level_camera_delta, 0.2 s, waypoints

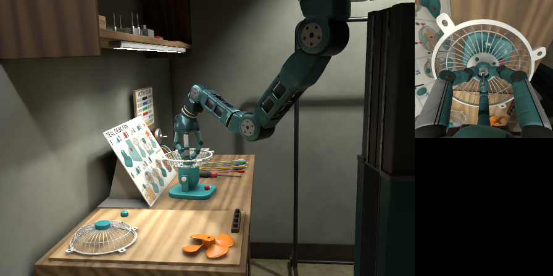R -82 349 1478, 1 100 0, 85 -1 -53, 21, tips 0 -20 152, 16 9 152, -16 9 152. Base. Camera 495, -1 19 98, 100 3 0

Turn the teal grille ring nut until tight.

R499505500501505501504t500500500i503502502m497502502 B500500500
